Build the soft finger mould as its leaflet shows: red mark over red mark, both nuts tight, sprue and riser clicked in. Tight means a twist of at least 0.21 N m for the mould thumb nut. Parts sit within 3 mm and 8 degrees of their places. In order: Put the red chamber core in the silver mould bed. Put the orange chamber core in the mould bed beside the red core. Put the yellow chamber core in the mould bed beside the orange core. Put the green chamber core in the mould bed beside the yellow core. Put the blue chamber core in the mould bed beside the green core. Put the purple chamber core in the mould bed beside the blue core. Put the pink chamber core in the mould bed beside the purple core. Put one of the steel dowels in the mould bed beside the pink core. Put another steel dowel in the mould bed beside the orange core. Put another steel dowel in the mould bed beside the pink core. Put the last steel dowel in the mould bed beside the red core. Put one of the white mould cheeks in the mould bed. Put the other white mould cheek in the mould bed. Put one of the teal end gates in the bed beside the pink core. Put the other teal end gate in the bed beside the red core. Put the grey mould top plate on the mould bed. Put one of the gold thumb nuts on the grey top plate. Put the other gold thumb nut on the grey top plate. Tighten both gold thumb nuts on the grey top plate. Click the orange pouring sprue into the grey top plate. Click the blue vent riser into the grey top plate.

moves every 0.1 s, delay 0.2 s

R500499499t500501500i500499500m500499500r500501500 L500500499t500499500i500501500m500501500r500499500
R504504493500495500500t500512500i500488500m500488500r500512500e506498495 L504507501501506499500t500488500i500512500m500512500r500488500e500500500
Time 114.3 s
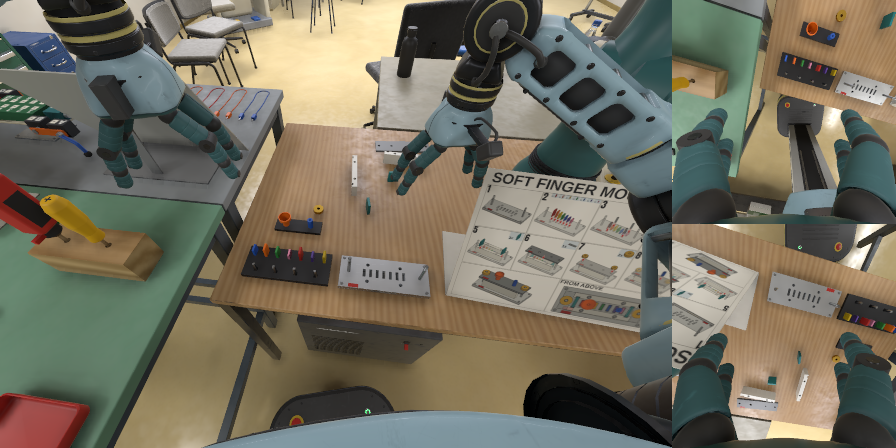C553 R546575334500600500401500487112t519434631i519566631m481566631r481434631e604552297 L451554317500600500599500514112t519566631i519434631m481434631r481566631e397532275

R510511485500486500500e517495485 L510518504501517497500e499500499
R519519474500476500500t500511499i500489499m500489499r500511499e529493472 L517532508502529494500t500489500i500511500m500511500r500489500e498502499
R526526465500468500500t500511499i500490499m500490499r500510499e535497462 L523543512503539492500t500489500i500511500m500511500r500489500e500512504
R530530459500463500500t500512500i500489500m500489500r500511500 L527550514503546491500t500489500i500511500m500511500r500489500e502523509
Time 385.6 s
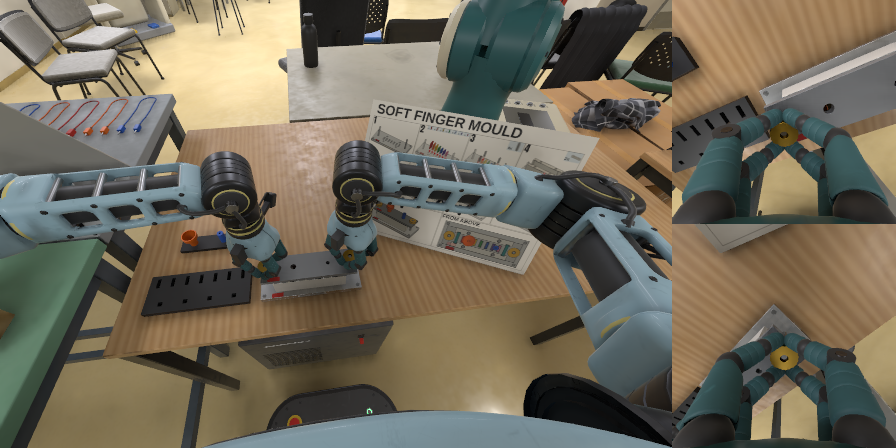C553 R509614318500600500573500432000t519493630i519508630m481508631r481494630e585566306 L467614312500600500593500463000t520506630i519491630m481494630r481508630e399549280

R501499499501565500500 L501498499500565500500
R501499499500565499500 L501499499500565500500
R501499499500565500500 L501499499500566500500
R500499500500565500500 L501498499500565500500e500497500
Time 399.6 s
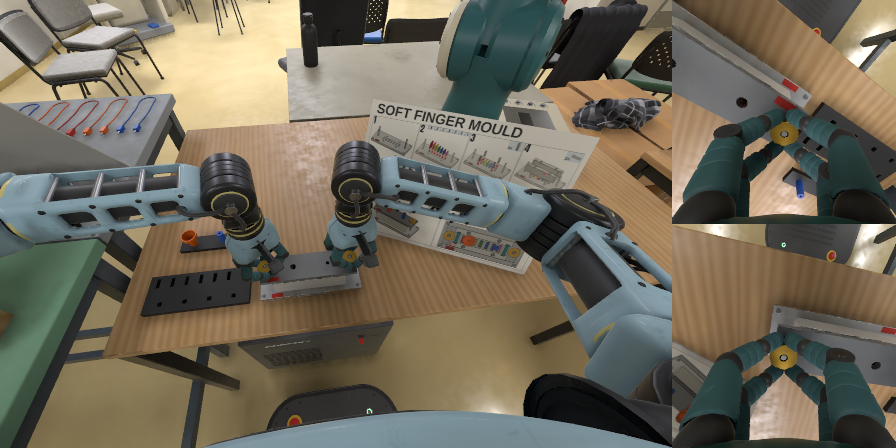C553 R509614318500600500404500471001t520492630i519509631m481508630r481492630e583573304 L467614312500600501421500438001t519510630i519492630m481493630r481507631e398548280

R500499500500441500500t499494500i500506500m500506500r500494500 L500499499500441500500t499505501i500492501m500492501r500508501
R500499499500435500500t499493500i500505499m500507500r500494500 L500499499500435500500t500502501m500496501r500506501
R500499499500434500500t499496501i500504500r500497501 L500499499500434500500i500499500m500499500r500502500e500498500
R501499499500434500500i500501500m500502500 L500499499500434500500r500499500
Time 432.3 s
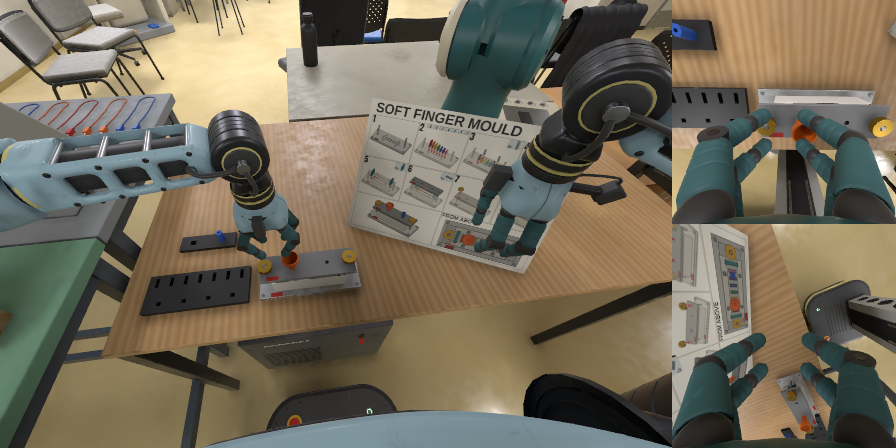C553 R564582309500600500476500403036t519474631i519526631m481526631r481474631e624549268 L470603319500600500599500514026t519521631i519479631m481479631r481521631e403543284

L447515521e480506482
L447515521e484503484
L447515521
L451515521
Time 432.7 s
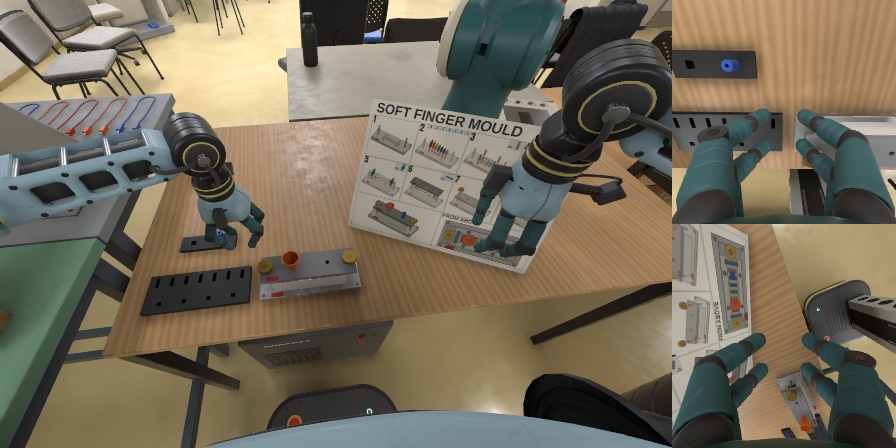C553 R564582309500600500476500403036t519474631i519526631m481526631r481474631e624549268 L451609327500600500599500514026t519521631i519479631m481479631r481521631e395547277

L463517516
L477518509
L489514503
hold
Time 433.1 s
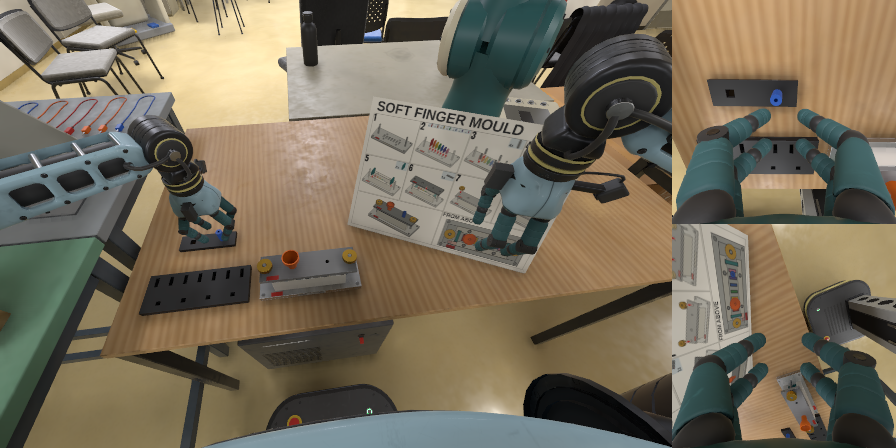C553 R564581309500600500476500403036t519474631i519526631m481526631r481474631e625549269 L435614334500600499599500514026t519521631i519479631m481479631r481521631e391547273

hold
hold
L500503500
L501508500
L501510500
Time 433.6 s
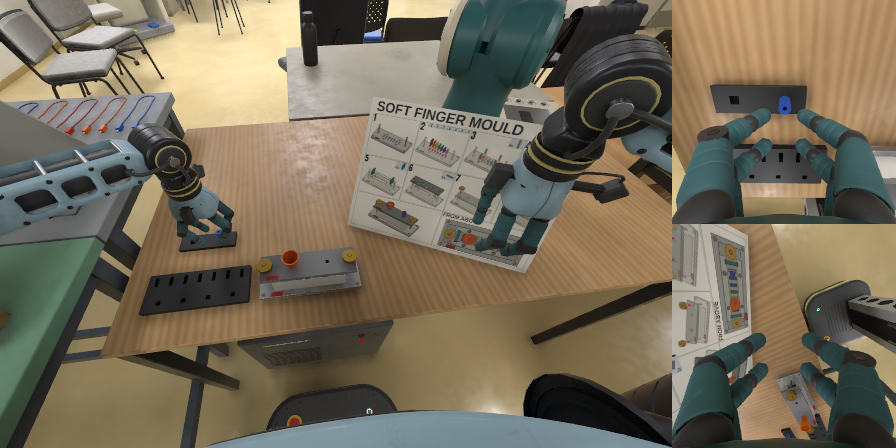C553 R564581309500600500476500403036t519474631i519526631m481526631r481474631e624549269 L433617334500600500599500514026t519521631i519479631m481479631r481521631e391549272

L500511499
L500510499
L500509499
L500506499
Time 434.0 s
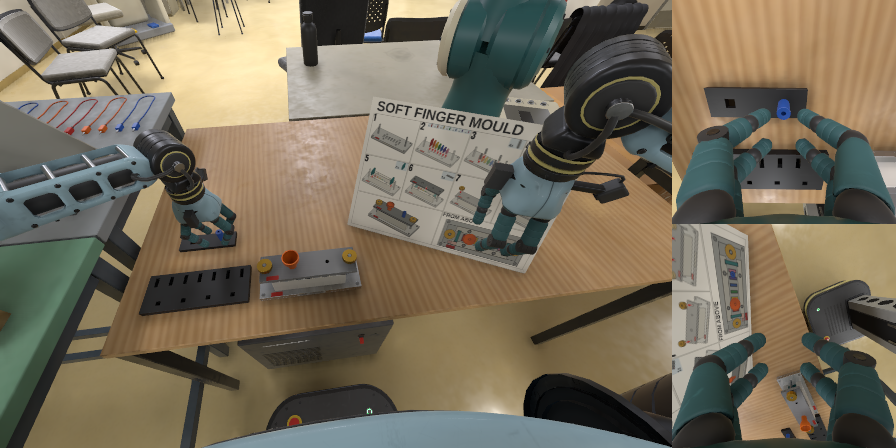C553 R564581309500600500476500403036t519474631i519526631m481526631r481474631e624549269 L434620335500600500599500514026t519521631i519479631m481479631r481521631e391550273

hold
hold
Lt500495500i500505500m500505500r500495500
hold
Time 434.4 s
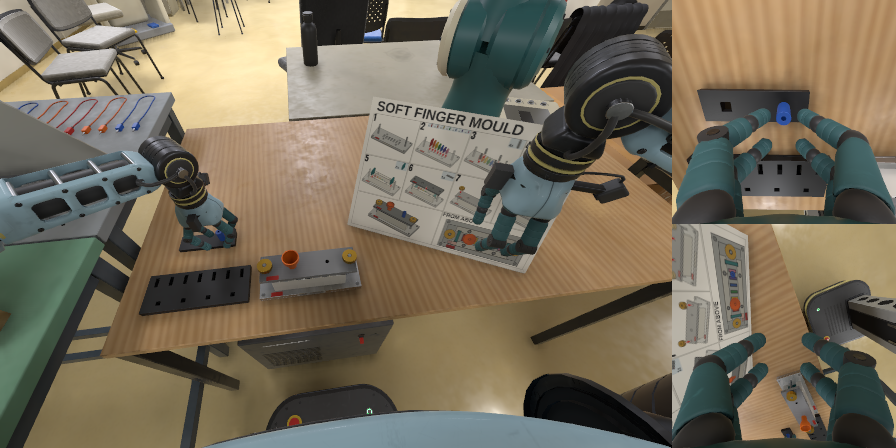C553 R564581309500600500476500403036t519474631i519526631m481526631r481474631e624549269 L434623335500600500599500514026t519521631i519479631m481479631r481521631e391551273

Lt500495500i500505500m500505500r500495500
Lt500495500i500505500m500505500r500495500
Lt500495500i500505500m500505500r500495500
Lt500495500i500505500m500505500r500495500
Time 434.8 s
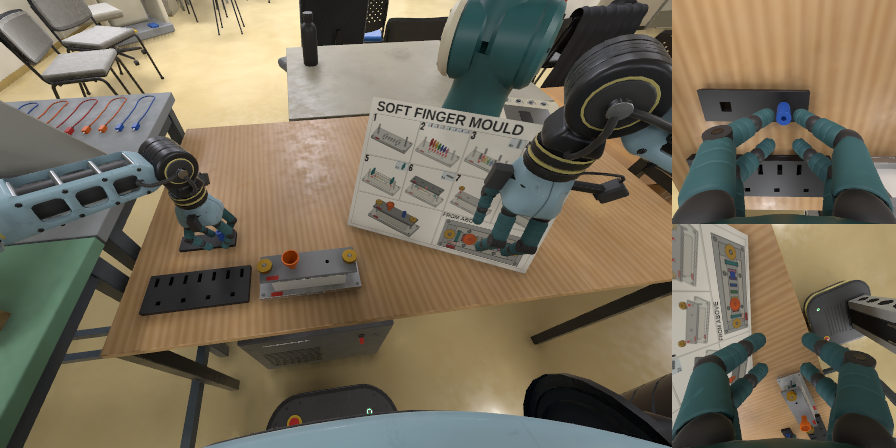C553 R564581309500600500476500403036t519474631i519526631m481526631r481474631e624549269 L434623335500600500599500514017t519516631i519483631m481483631r481517631e391551273

Lt500497498i500505498m500504498r500496498
Lt500493497i500511495m500509496r500491496
Lt500490495i500518492m500514493r500486493
Lt500489495i500518492m500513494r500487494
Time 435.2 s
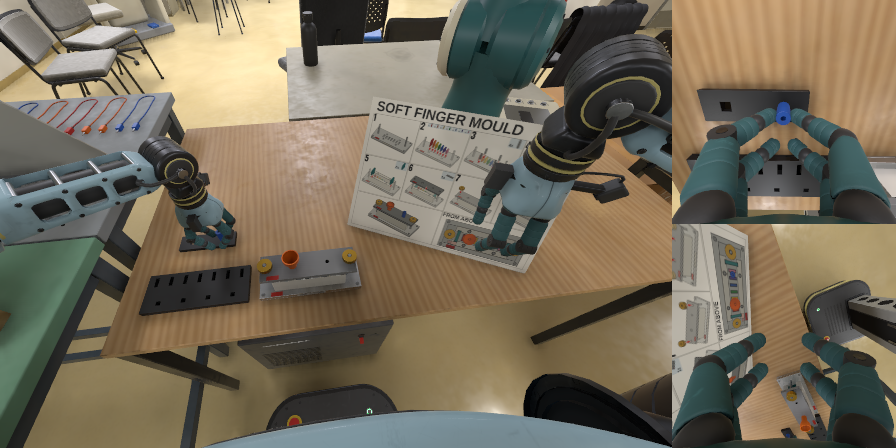C553 R564581309500600500476500403036t519474631i519526631m481526631r481474631e624549269 L434623335500600500599500514012t519513632i519485632m481489631r481512631e391551273

Lt500488495i500518492
Lm500510495r500490495
hold
Li500519492
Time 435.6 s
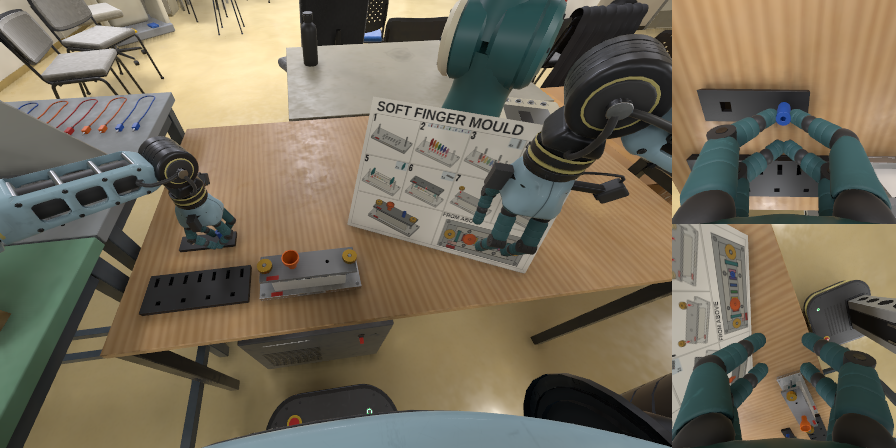C553 R564581309500600500476500403036t519474631i519526631m481526631r481474631e624549269 L434623335500600500599500514009t519512630i519487631m481494628r481506628e391551273

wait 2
L504491498
L511483495
L526477490
L540476485500501500500
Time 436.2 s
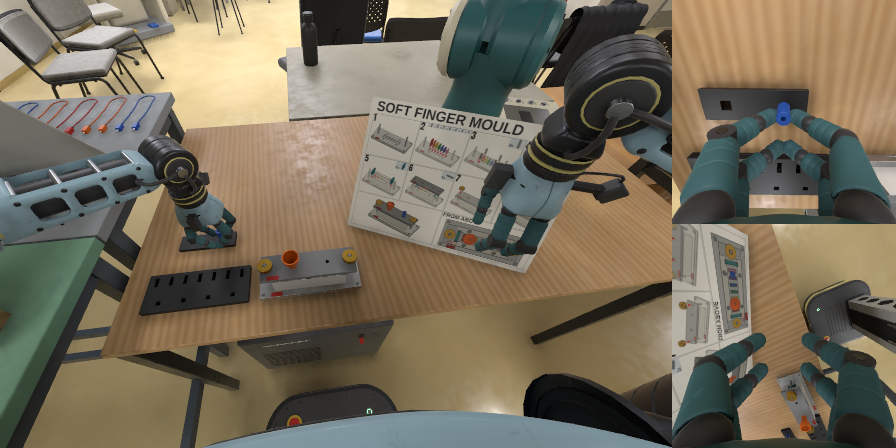C553 R564581309500600500476500403036t519474631i519526631m481526631r481474631e625549269 L434621334500600500599500514009t519512630i519487631m481494628r481506628e391551273

L550476482
L552476481
L553476481
L553477480e522489519
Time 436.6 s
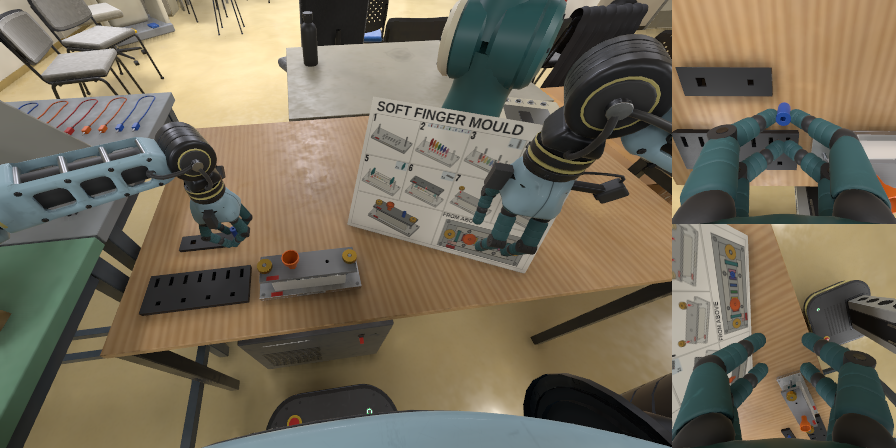C553 R564581309500600500476500403036t519474631i519526631m481526631r481474631e624549269 L449613330499600500599501513009t519512630i519487631m481494628r481506628e394548276

L553477480e526486520
L552476480
L552477480
L552476480
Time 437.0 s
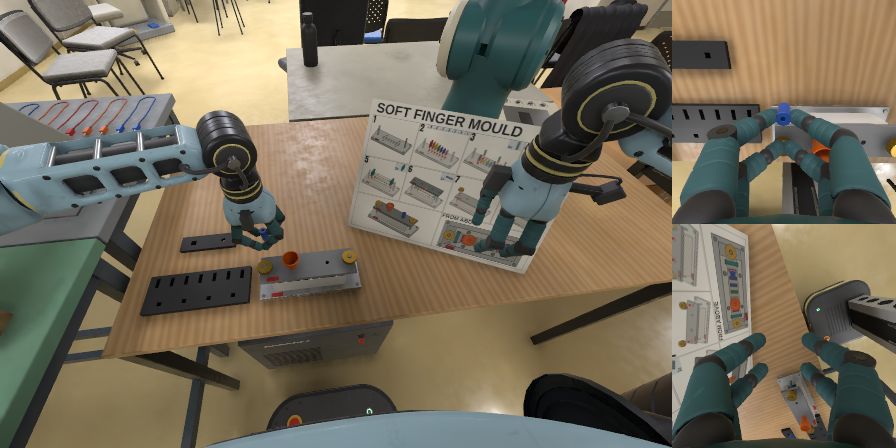C553 R564582309500600500475500403036t519474631i519526631m481526631r481474631e624549268 L468605323499600500599501513009t519512630i519487631m481494628r481506628e401545282

L553478480
L552483480
L544500483
L533518487
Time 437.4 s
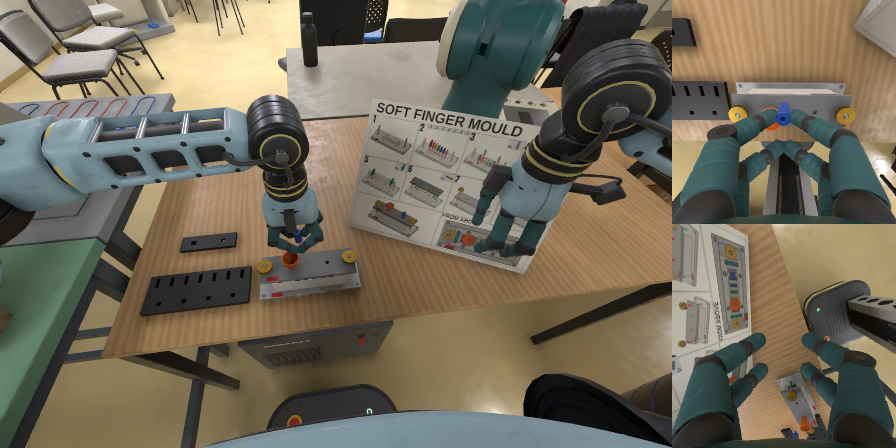C553 R564582309500600500476500403036t519474631i519526631m481526631r481474631e624549268 L487597316499600500599501513009t519512630i519487631m481494628r481506628e414540289

L519530492
L507531495
L501522498
hold
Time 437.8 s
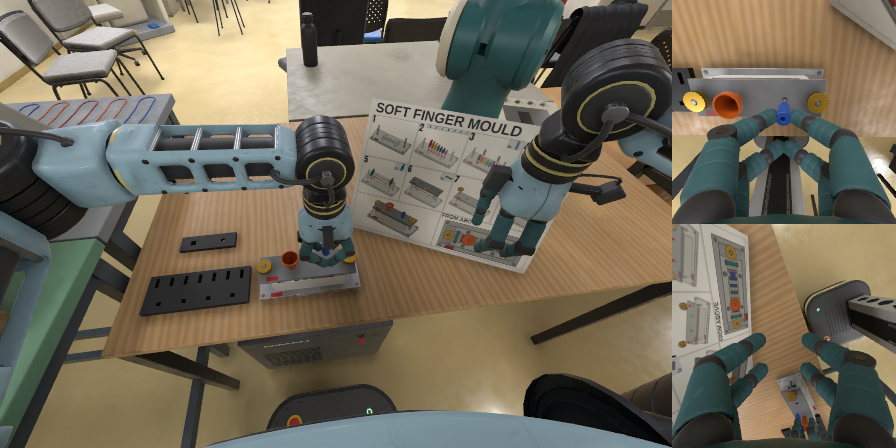C553 R564582309500600500476500403036t519474631i519526631m481526631r481474631e624549268 L498603312499600500599501513009t519512630i519487631m481494628r481506628e424542294

L499502499
hold
hold
hold
hold
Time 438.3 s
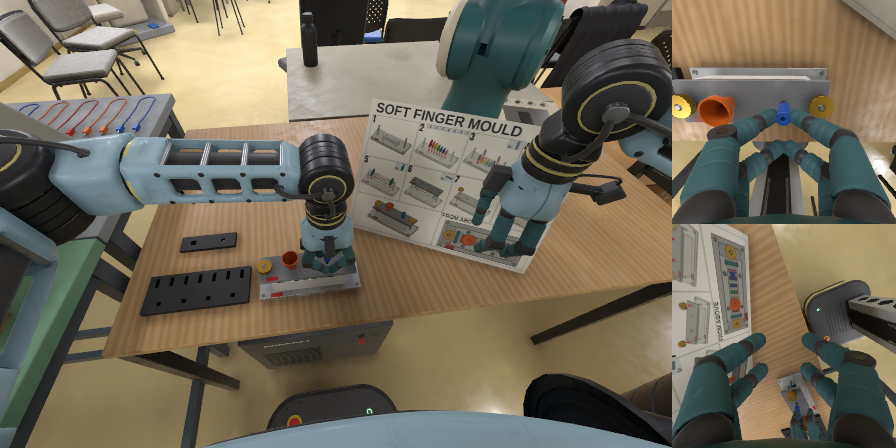C553 R564582309500600500476500403036t519474631i519526631m481526631r481474631e624549268 L498607312499600500599501513009t519512630i519487631m481494628r481506628e425544294

hold
L498499499
Lt500490496i500519490
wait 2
L500500499
L500501499501500501500
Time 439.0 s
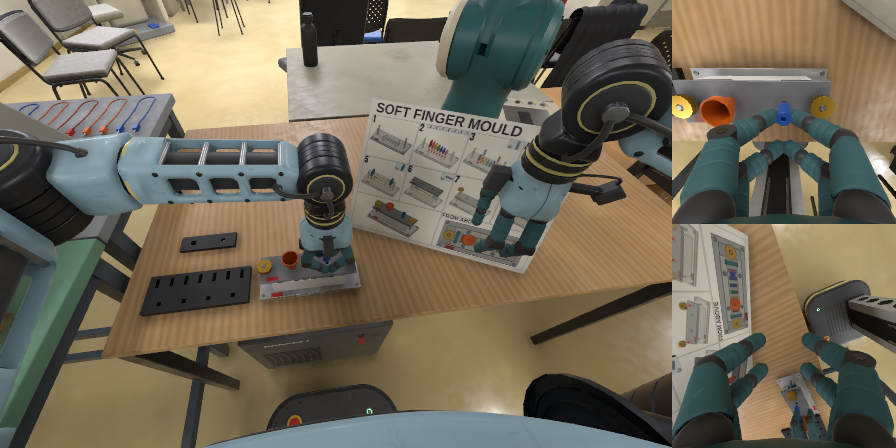C553 R564582309500600500476500403036t519474631i519526631m481526631r481474631e624549268 L498607312500600500599500513009t518512630i519487631m481494628r481506628e424544294

L500502499501499502500
L500503499
L500503499
L499503499500500501500
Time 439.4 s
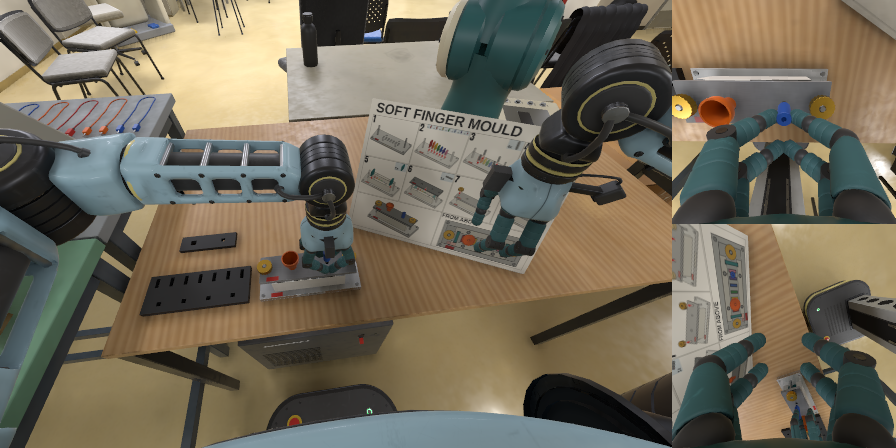C553 R564582309500600500476500403036t519474631i519526631m481526631r481474631e624549268 L498608312498600501599501513009t518512630i519487630m481494628r481506628e425544294

L499503499
hold
L499502499
hold
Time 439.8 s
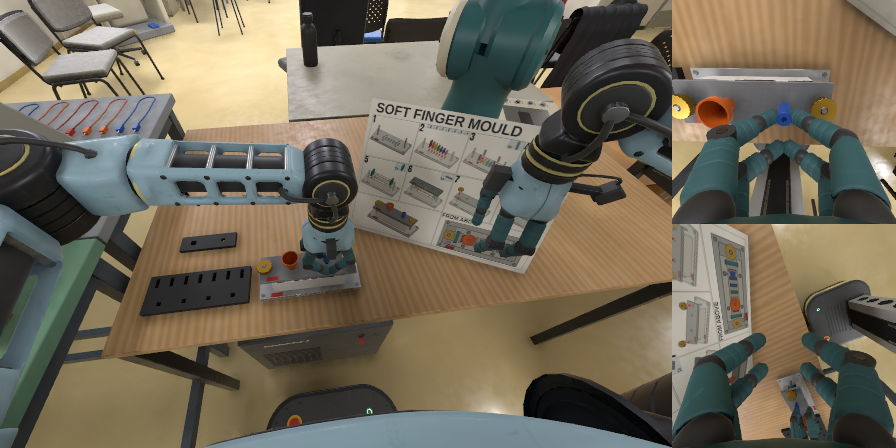C553 R564582309500600500476500403036t519474631i519526631m481526631r481474631e624549268 L498609312497600500599503514009t518512630i519487630m481494628r481506628e426544294

L499502499
L499502499
L500503499
L500503499
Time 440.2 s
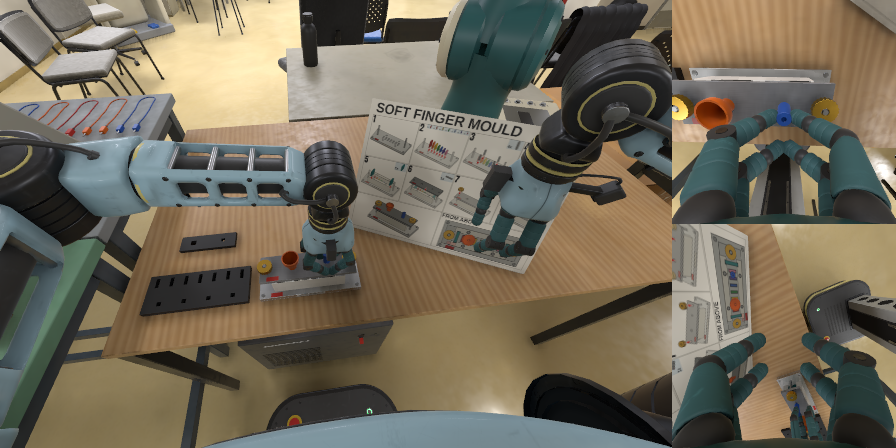C553 R564582309500600500476500403036t519474631i519526631m481526631r481474631e624549268 L498610312497600501599503514009t518512630i519487630m481494628r481506628e426545294

L500503499
L499502499
L499502499
L499502499
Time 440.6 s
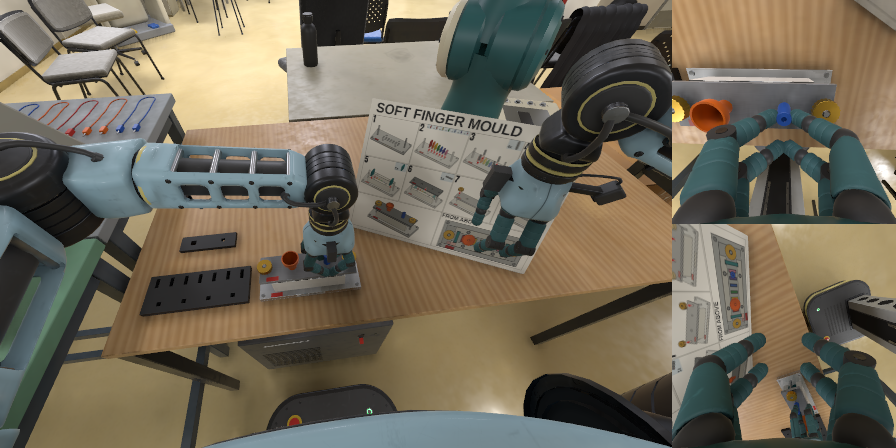C553 R564582309500600500476500403036t519474631i519526631m481526631r481474631e624549268 L498611312497600501599503514009t518512630i519487630m481494628r481506628e426545295

hold
hold
hold
L499499499
L499497499
